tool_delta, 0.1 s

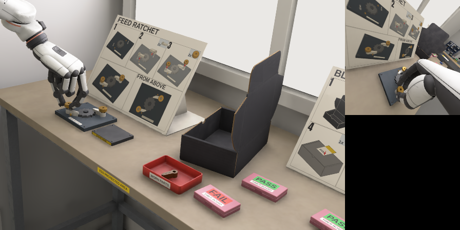R -283 573 1342, 1 100 1, 98 -1 -18, 16, tips 20 48 176, 33 85 178, 8 85 178, -15 61 79, -31 60 72. Camera 625, 3 41 91, 100 -7 0

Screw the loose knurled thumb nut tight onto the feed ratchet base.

R500500499500499500494t501501500i500499499m500499499r500501500l501500500
